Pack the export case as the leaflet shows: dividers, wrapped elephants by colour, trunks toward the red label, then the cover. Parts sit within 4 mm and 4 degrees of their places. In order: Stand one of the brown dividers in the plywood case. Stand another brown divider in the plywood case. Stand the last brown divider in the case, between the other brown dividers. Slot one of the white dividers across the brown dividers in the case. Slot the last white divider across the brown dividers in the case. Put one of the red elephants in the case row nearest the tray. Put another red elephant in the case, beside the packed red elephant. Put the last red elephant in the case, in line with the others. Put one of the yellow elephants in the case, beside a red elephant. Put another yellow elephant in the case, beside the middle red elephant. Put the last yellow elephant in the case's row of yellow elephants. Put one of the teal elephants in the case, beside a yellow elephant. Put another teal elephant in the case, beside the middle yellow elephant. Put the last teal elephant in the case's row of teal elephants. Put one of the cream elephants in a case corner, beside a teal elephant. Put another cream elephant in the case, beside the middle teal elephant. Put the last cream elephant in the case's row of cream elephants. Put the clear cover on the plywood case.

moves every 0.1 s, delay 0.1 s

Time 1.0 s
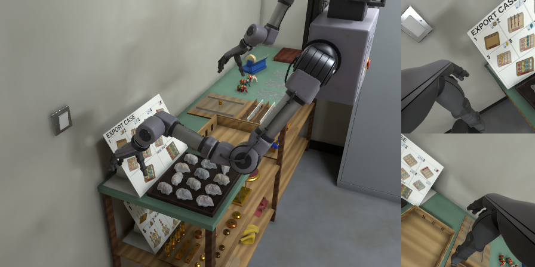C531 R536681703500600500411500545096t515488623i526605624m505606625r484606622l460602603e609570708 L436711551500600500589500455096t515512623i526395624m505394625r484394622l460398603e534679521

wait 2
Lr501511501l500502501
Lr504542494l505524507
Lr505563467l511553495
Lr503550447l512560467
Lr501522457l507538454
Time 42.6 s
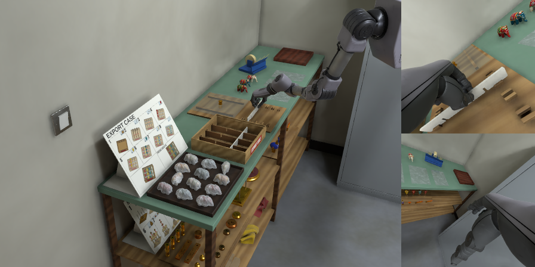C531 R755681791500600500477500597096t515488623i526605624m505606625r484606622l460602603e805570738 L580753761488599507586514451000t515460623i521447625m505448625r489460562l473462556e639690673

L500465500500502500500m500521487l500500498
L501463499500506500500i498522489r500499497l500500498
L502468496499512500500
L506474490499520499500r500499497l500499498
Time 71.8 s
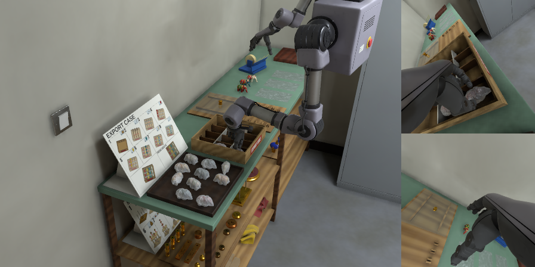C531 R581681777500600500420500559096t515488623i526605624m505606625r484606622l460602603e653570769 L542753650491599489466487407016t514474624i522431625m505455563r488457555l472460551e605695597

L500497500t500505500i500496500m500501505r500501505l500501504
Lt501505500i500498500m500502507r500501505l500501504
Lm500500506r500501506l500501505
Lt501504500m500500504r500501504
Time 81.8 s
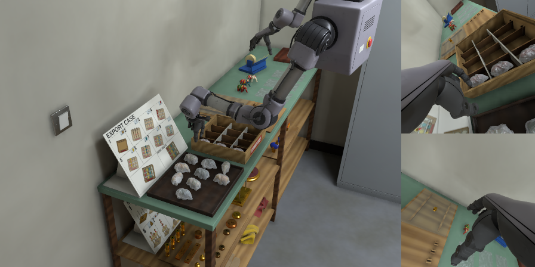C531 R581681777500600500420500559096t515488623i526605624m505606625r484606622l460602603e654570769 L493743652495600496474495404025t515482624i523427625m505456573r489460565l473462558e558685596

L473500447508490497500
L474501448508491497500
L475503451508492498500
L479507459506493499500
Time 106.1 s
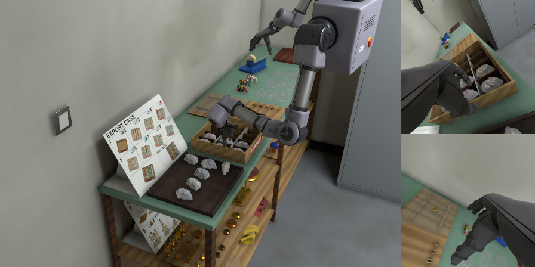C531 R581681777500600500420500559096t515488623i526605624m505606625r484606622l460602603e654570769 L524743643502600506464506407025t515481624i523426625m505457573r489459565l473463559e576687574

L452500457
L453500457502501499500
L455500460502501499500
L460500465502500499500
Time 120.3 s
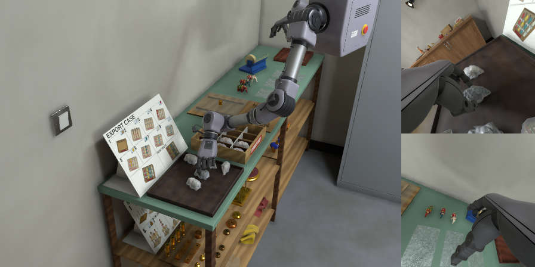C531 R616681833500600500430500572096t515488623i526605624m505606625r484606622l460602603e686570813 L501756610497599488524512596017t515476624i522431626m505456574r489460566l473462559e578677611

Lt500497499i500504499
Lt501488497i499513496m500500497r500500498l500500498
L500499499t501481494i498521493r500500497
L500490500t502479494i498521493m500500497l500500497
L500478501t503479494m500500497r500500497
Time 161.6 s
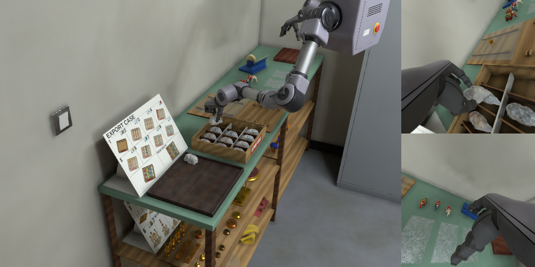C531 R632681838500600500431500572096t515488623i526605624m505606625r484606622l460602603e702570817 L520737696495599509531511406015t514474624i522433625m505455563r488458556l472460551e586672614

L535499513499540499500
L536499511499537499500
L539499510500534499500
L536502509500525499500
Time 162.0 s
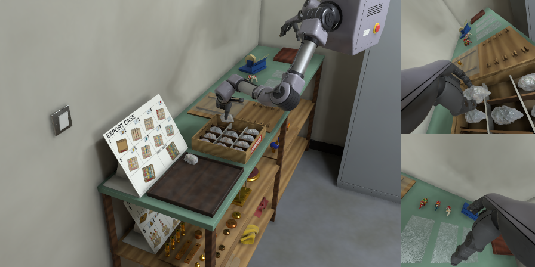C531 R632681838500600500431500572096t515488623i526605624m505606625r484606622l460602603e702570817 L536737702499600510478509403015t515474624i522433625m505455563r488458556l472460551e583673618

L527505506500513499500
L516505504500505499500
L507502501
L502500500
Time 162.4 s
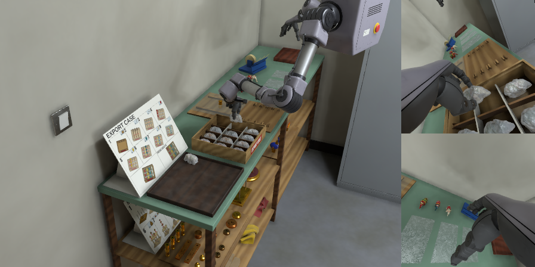C531 R632681838500600500431500572096t515488623i526605624m505606625r484606622l460602603e702570817 L544739704501600510466509406015t515474624i522433625m505455563r488458556l472460551e587677620

L500500500499500499500
hold
hold
hold
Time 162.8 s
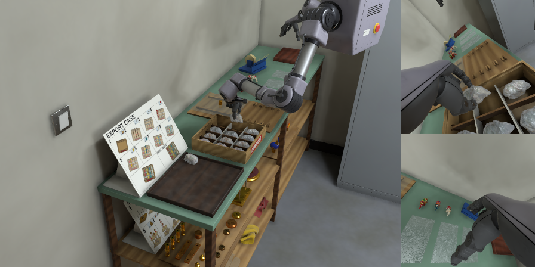C531 R632681838500600500431500572096t515488623i526605624m505606625r484606622l460602603e702570817 L544739704502600509466509406015t515474624i522433625m505455563r488458556l472460551e587677621

L500508499500499500500
L500517499
L500524500
L500525500
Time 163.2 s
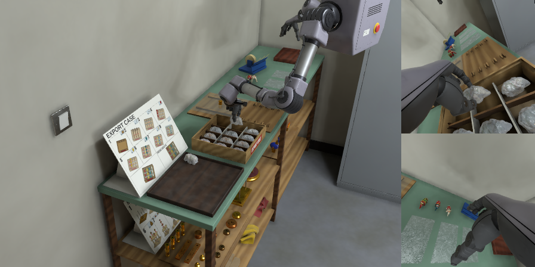C531 R632681838500600500431500573096t515488623i526605624m505606625r484606622l460602603e702570817 L544745703502600509467509406015t515474624i522433625m505455563r488458556l472460551e589680624

L500523500
L500518500t503484496i499517495
L500512500t501494499i500506499
Lt500501500i500499500
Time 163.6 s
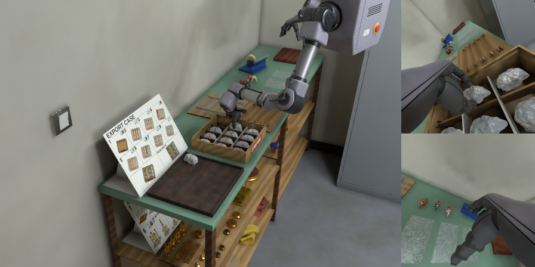C531 R632681838500600500431500572096t515488623i526605624m505606625r484606622l460602603e702570817 L544753703502600509467509406016t514474624i522432626m505455563r488458556l472460551e591683629

hold
Lt500501500
L500498500t500501500i500500499
L500497500t500503500i500497500
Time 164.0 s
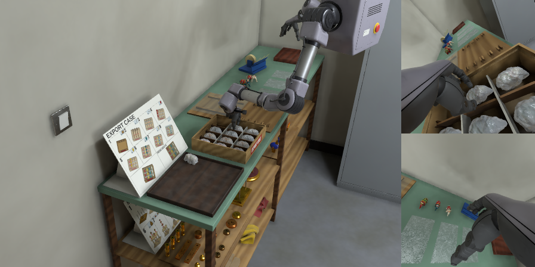C531 R632681838500600500431500572096t515488623i526605624m505606625r484606622l460602603e702570817 L544753704502600509467509406017t514475624i522432625m505455563r488458556l472460551e591683629

Lt500503500m500501503r500501503l500501502
Lm500500506r500501505l500501504
L500500500m500500506r500501505l501502505
Lt501501500m500500506r500501506l500501505
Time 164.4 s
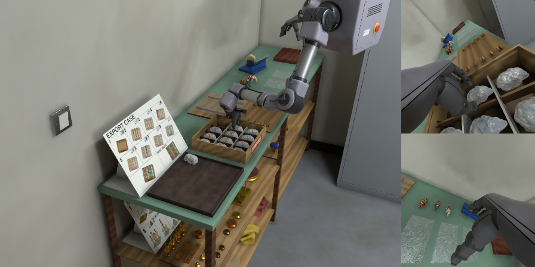C531 R632681838500600500431500572096t515488623i526605624m505606625r484606622l460602603e702570817 L544753703502600509467509406021t514478624i523429626m505456569r488459560l473462555e591683628

L500499499t501499500i500502500m500501506r500501506l500501504
L504495499500499500500t501495500i500505500l500500503
L508492498500498500500t500491500i499508500m500500502
L514494496500497499500t500491500i500505500
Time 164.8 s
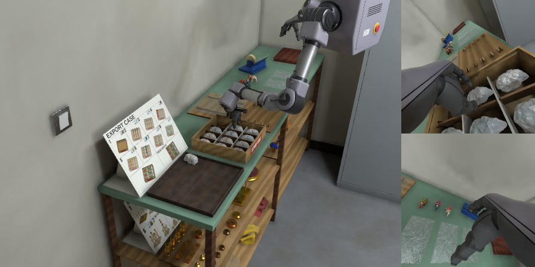C531 R632681838500600500431500572096t515488623i526605624m505606625r484606622l460602603e702570817 L545751703502600509468509406014t515474624i522433626m505457574r489460566l473462559e592682626

L517498494499497499500t500497500i500505500
L516505495499497499500t500497500i500504500
L513510496499497499500t500500499i500503499
L507514498t500494499i499507498m500500498r500500498l500500498
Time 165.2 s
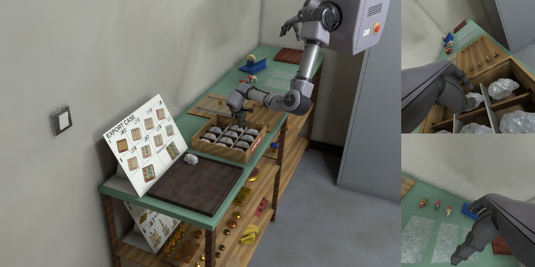C531 R632681838500600500431500572096t515488623i526605624m505606625r484606622l460602603e702570817 L552752701503600508473508404006t515469624i522439625m505457574r489460566l473462560e597682622

L502515499500499499500t500499500i500501500m500500501r500501500l500501500
L499510501500499500500t500501500i500501500m500500501l500500501
Lt501497499i500504499m500500499r500500499l500500499
Lt500502500i500499500m500500499r500499500l500499500
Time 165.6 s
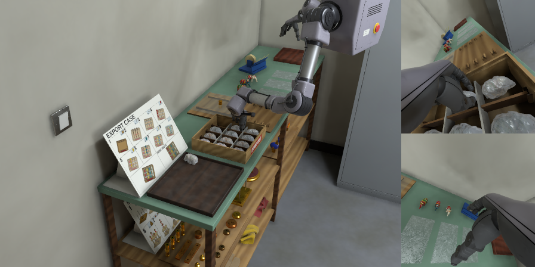C531 R632681838500600500431500572096t515488623i526605624m505606625r484606622l460602603e702570817 L552756701503600507474508404003t515467623i521442625m505457574r489460566l473463559e599683625

Lt500497500i500502500r500499500
Lt500495499i499505498m500500497r500499498l500500498
Lt500491498i499508497r500500497
L500500500497501501500t499503501i500496501m500500502r500501501l500500501
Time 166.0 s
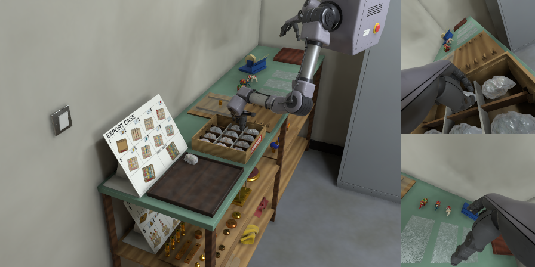C531 R632681838500600500431500572096t515488623i526605624m505606625r484606622l460602603e702570817 L552756701503600507474508404000t515462622i521447623m505456571r489459564l473462557e599683625

L499501500495502502500i501492503
Lt500506502m500500503
L499500501
L498500501501500499500
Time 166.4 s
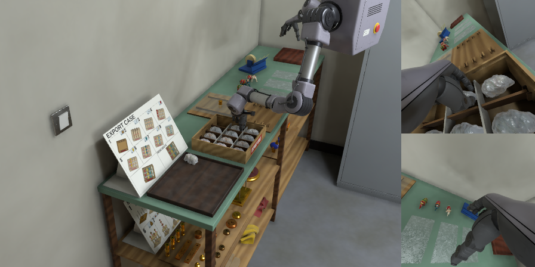C531 R632681838500600500431500572096t515488623i526605624m505606625r484606622l460602603e702570817 L552757701501600503472503404004t515467624i522440626m505457574r489460566l473462560e600684626

L497500503503500498500
hold
hold
hold
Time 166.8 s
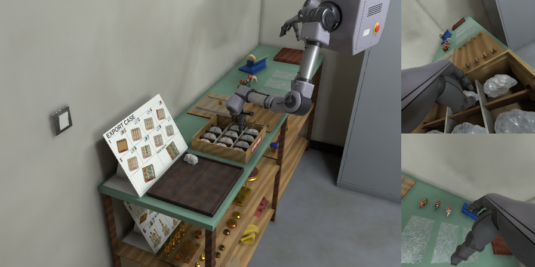C531 R632681838500600500431500572096t515488623i526605624m505606625r484606622l460602603e702570817 L551756701503600506472506404004t515468624i522440626m505457574r489460566l473462560e598684627

L501498500
L501495500i500498500
L500489500
L498484501
L491487504
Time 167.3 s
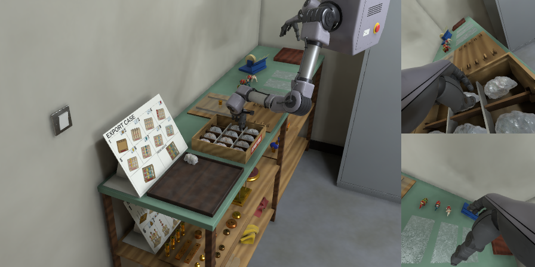C531 R632681838500600500431500572096t515488623i526605624m505606625r484606622l460602603e702570817 L551753701503600505472506404005t515467624i522439626m505457574r489460566l473462560e597683624

L484492508501500500500i500501500
L481497509
L484499507
L492500504
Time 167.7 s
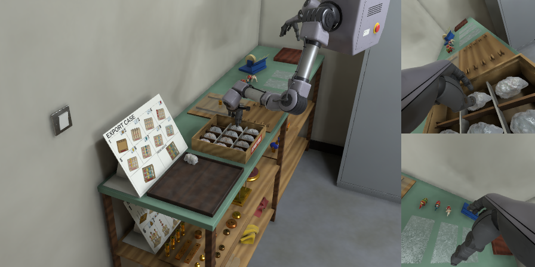C531 R632681838500600500431500573096t515488623i526605624m505606625r484606622l460602603e702570817 L545750704503600506472507404004t515467624i522439626m505457574r489460566l473462560e592683628

hold
L500500500
hold
L499499500
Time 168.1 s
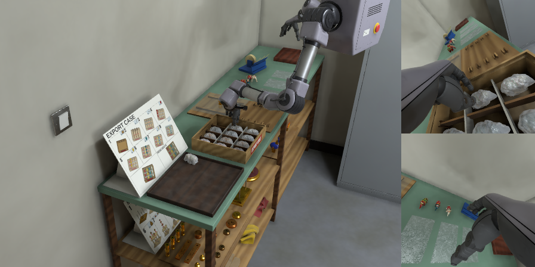C531 R632681838500600500431500572096t515488623i526605624m505606625r484606622l460602603e702570817 L544750705503600506472507404004t515467624i522440626m505457574r489460566l473462560e592683629

L498491497
L494482492500499500500
L485482480500492500500
L477487471500482500500t500502500i500498500
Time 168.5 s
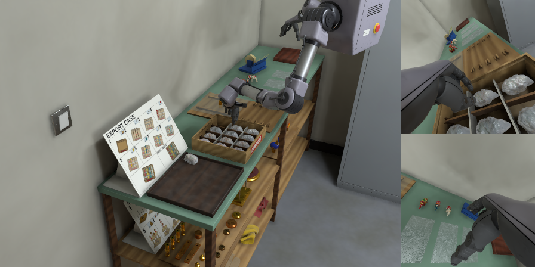C531 R632680838500600500431500572096t515488623i526605624m505606625r484606622l460602603e702570817 L540745701502600506477507403004t515467624i522440626m505457574r489460566l473462560e588678622

L475493468501471500500t500505500i501495500
L478498472502464500500t500509500i501492500
L480501473502460500500t500511500i501490500
L480501473501459501500t500509500i501491500
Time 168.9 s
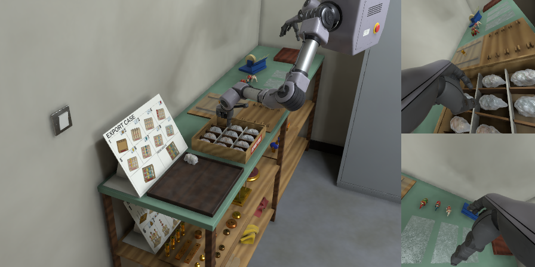C531 R632681838500600500431500572096t515488623i526605624m505606625r484606622l460602603e702570817 L530743689499600508525508404017t515476624i522432626m505457574r489460566l473462560e588667607

L480500474501460502500
L480500475501459502500
L480501475501459502500
L480501475501459502500
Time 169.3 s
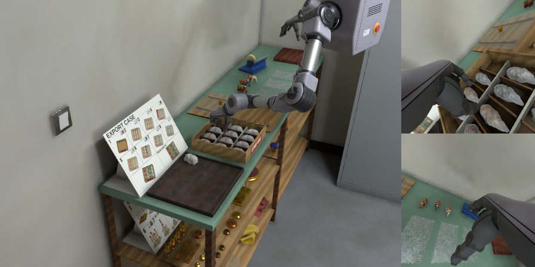C531 R632681838500600500431500572096t515488623i526605624m505606625r484606622l460602603e702570817 L521742677494600507575509434025t515481624i523426625m505457574r489460566l473462560e597668605

L480501475500460502500
L479501475500459503500
L479501474499458503500
L479501474499458502500
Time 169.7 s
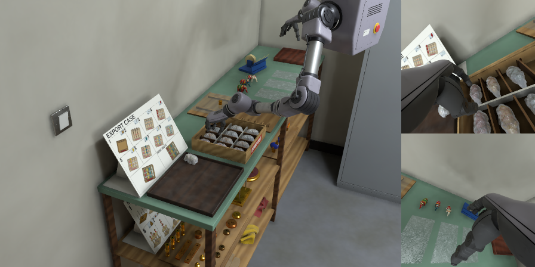C531 R632681838500600500431500572096t515488623i526605624m505606625r484606622l460602603e702570817 L512742667489599503598512487025t515481624i523426625m505457574r489460566l473462560e600673609

L479501475499459502500
L478501474498458502500
L479501474498458501500
L478500474498458501500
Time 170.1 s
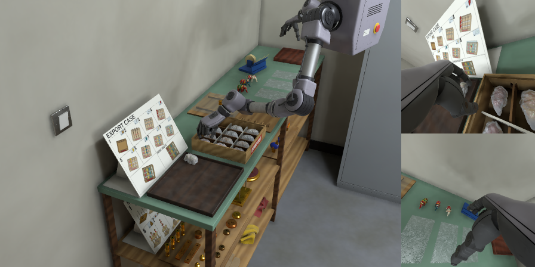C531 R632681838500600500431500572096t515488623i526605624m505606625r484606622l460602603e702570817 L503743656487599495589514543025t515481624i523426625m505457574r489460566l473462560e596680620

L478500475498458501500
L478501475497459501500
L477503474497460500500
L477506473498463500500
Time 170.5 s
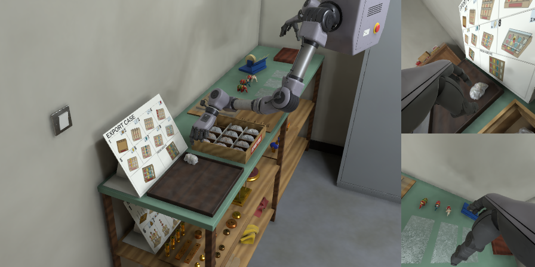C531 R632681838500600500431500572096t515488623i526605624m505606625r484606622l460602603e702570817 L494743644491599487549516586025t515481624i523426625m505457574r489460566l473462560e583683636

L484511480498476500500
L492515489499489499500
L499512495499496499500
L500505499
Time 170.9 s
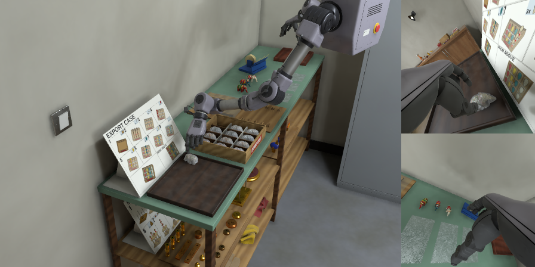C531 R632681838500600500431500572096t515488623i526605624m505606625r484606622l460602603e702570817 L489748638495599484529517594025t515481624i523426625m505457574r489460566l473462560e574681646

hold
hold
L500508501
L500516501
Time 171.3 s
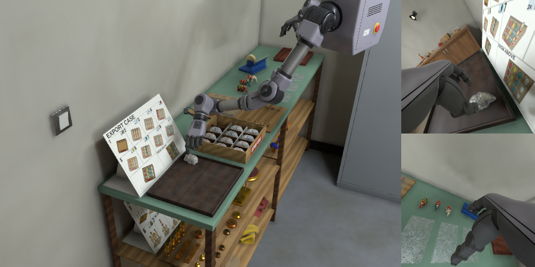C531 R632681838500600500431500572096t515488623i526605624m505606625r484606622l460602603e702570817 L489749638495599484528517594025t515481624i523426625m505457574r489460566l473462560e574681648

L501519502
L501517501t500498500i500501500
L500511500t500494500i500505500
hold
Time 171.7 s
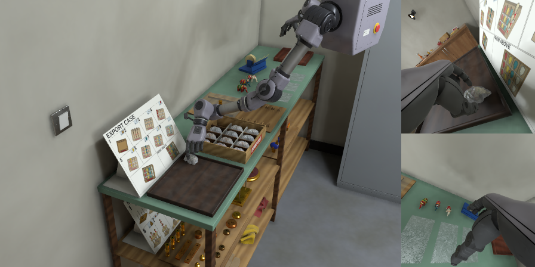C531 R632681838500600500431500573096t515488623i526605624m505606625r484606622l460602603e702570817 L489756638495599484528517594022t515479624i523428626m505457574r489460566l473462560e573682653

Lt500495500i500505500
Lt500496500i500505500
L500500500t500497499i500503499
Lt501489497i499511497m500500498r500499498l500500498
Lt502481494i499519493m500500497r500500497
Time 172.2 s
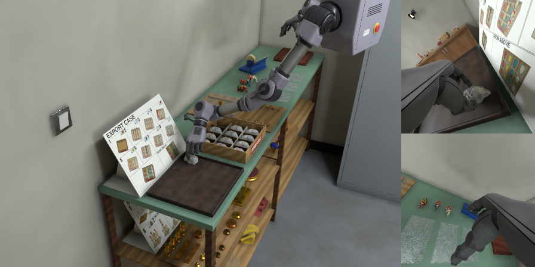C531 R632681838500600500431500572096t515488623i526605624m505606625r484606622l460602603e702570817 L489756638495599484528517594016t515475624i522431626m505457574r489460566l473462560e573682653

Lt502478493i498521493m500500497r500500497l500500497
L500498500i498521493m500500497r500500497
L500490500t504479494m500500497r500500497l500500498
L500479501m500500497r500500497l500500498
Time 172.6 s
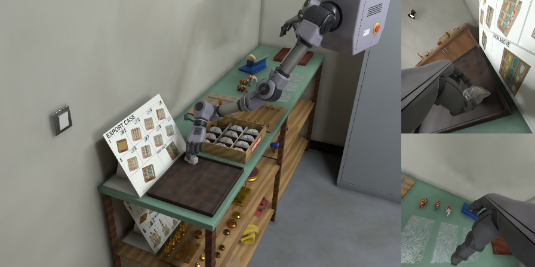C531 R632681838500600500431500572096t515488623i526605624m505606625r484606622l460602603e702570817 L489756638495599484528517594014t513473624i522432625m505457570r489460562l473462556e573682652

L502467504500503500500m500500497r500500497l500500498
L505460510500509500500
L509467518500521499500m500500497r500499497l500499498
L512479524501532499500
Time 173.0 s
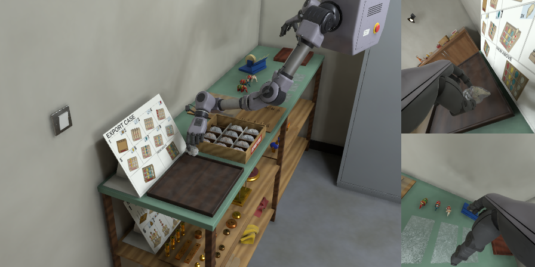C531 R632681838500600500431500572096t515488623i526605624m505606625r484606622l460602603e702570817 L490741641493598484537517591014t513473624i522433625m505456567r489460559l473462554e579682639

L515490528501538499500t505478494m500500497l500499498
L515496528501539499500m500499498r500499499l500499498
L514499530501539499500
L514500529501540499500
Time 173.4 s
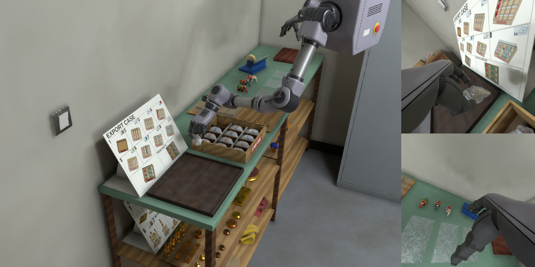C531 R632681838500600500431500572096t515488623i526605624m505606625r484606622l460602603e702570817 L496737653488599490579516559014t513473624i522433625m505456564r488458556l472461552e590681625

L514500528501539499500
L514500529501540499500
L513500529501540499500
L513500529501539499500
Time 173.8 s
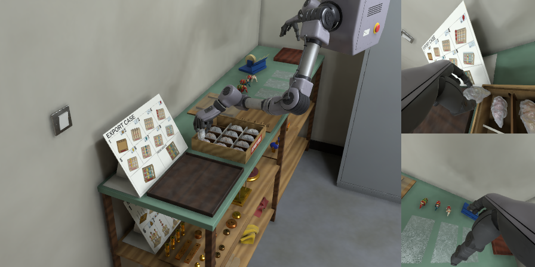C531 R632681838500600500431500572096t515488623i526605624m505606625r484606622l460602603e702570817 L502737666486599497599514507014t514473624i522433625m505456563r488458556l472460551e595676615

L513500529501540499500t506479493i498521493m500499499r500499499l500499500
L513500529500540499500
L513499529500540499500
L513499529500540499500
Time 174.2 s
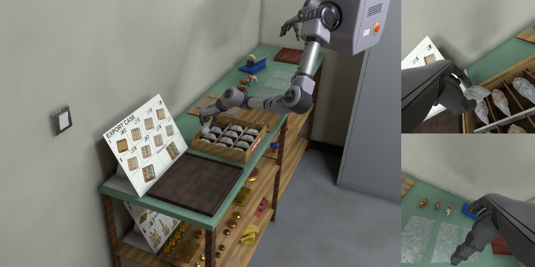C531 R632681838500600500431500572096t515488623i526605624m505606625r484606622l460602603e702570817 L508738678488599504587512452015t515473624i522432625m505455563r488457555l472460551e592672611

L512499530500540499500
L511500529500539499500
L512500529500539499500
L512499530500539499500
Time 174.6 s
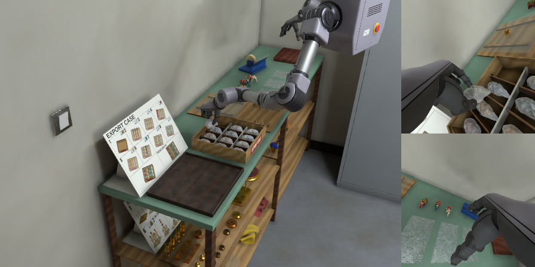C531 R632681838500600500431500572096t515488623i526605624m505606625r484606622l460602603e702570817 L513738690493599508547511412015t516473624i522432625m505455562r488457555l472459551e584670613

L512498530500539499500
L512498531500540499500
L514499533500539499500
L514500535500534499500
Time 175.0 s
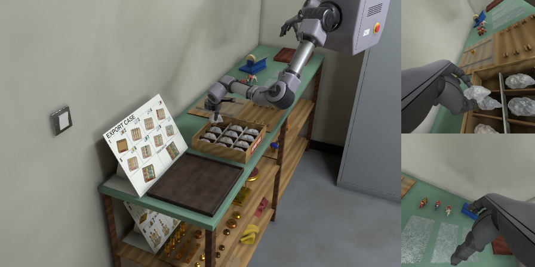C531 R632681838500600500431500573096t515488623i526605624m505606625r484606622l460602603e702570817 L519738703498600509493509401015t516473624i522432625m505455562r488457555l472459551e576676628

L512503530499522500500
L509505521499510500500
L505504511
L501501504500501499500
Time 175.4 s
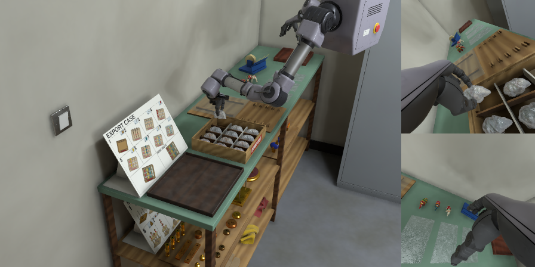C531 R632681838500600500431500572096t515488623i526605624m505606625r484606622l460602603e702570817 L524739713501600509466508406015t516473624i522432625m505455562r488457555l472459551e577681641

hold
L500500500
Lt503479494
hold
